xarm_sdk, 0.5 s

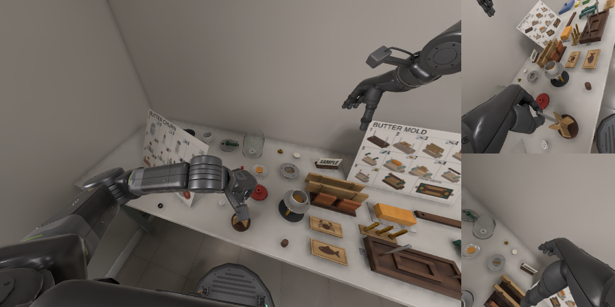R 518 -310 403, 0 0 -100, 100 -1 0, 96, tips 15 -12 123, 21 106 124, 4 106 125, -13 107 122, -28 104 102. L 318 -3 194, 0 0 -100, -69 72 0, 0, tips 15 -39 124, 16 -56 125, 6 -44 67, -10 -40 60, -21 -40 53. Base. Head 7 46. Camera 73 8 653, 69 9 -72, 12 -99 0
right.set_servo_cartesian([517.6, -309.8, 403.4, -179.9, 0.0, 89.7])
right.set_gripper_position(850)
right.move_thumb(15.0, -12.1, 123.1)
right.move_index(21.1, 105.7, 124.2)
right.move_middle(4.0, 106.4, 125.3)
right.move_ring(-12.5, 106.7, 121.6)
right.move_little(-28.2, 104.4, 102.2)
left.set_servo_cartesian([317.7, -2.6, 194.4, 180.0, -0.4, -136.4])
left.set_gripper_position(0)
left.move_thumb(14.7, -39.4, 124.4)
left.move_index(16.3, -56.4, 125.2)
left.move_middle(6.2, -43.9, 67.3)
left.move_ring(-9.7, -40.1, 59.6)
left.move_little(-21.3, -40.1, 53.4)
base.move(0.0, 0.0, 0.0)
head.move(7.1, 45.8)

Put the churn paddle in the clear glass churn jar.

right.set_servo_cartesian([517.5, -309.7, 403.4, -179.9, 0.0, 89.7])
right.move_thumb(14.9, -12.0, 123.1)
right.move_index(21.1, 105.6, 124.3)
right.move_ring(-12.6, 106.7, 121.6)
left.set_servo_cartesian([330.0, 6.2, 243.1, 180.1, -0.1, -132.1])
left.move_thumb(15.9, -51.7, 119.8)
left.move_index(17.9, -45.0, 120.7)
left.move_middle(6.2, -43.9, 63.8)
left.move_ring(-9.7, -41.2, 57.5)
left.move_little(-21.5, -41.7, 50.8)
head.move(7.1, 45.6)
